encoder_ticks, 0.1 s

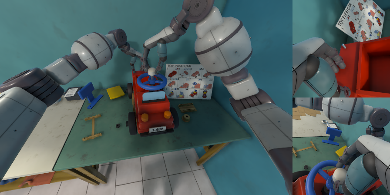R joints 91 38 -32 116 82 -98 20, 633 -104 1215, -9 9 -99, 70 72 0, 30, tips 21 32 153, 33 82 155, 9 82 154. L joints 110 17 -71 62 88 -67 -18, 920 -55 1081, 0 0 -100, -51 86 0, 48, tips 21 -24 153, 34 -92 155, 9 -92 155. Torso joints 451. Base. Head -9 41. Camera 214 -12 1415, 74 -11 -66, -15 -99 0
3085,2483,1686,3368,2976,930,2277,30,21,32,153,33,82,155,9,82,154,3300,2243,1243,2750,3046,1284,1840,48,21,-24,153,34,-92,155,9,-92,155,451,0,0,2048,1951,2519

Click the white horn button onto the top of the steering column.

3081,2483,1690,3363,2984,930,2279,15,24,56,146,32,69,151,9,72,151,3296,2244,1242,2753,3043,1287,1841,48,22,-24,153,33,-92,155,9,-92,155,451,0,0,2048,1949,2518
